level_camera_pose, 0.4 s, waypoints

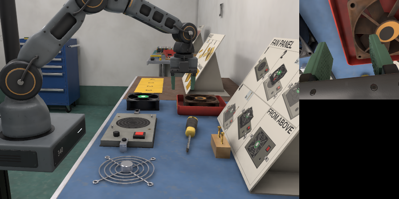R 123 201 990, 1 100 0, 100 -1 -6, 58. Base. Camera 288, 0 25 97, 100 -1 0
R531550498501600500600499494058 B500500500

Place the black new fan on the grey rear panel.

R498553504500600500600500499058
